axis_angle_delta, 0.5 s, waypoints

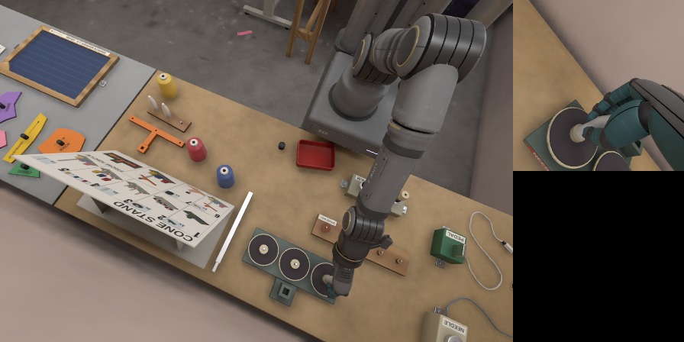R 550 119 75, -1 3 -100, 98 18 0, 9, tips 13 29 104, 18 48 105, 3 53 105. Base. Camera 620 -101 761, -35 -10 -93, -40 91 5

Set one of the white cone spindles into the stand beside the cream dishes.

position: 0.5 -0.1 0.4; rotation: -0.01 -0.02 -1.00 44.7; gripper: 0.0; thumb: 0.1 0.6 -0.2; index: 0.0 -0.3 -0.1; middle: 0.1 -0.6 -0.1
base: 0.0 0.0 0.0
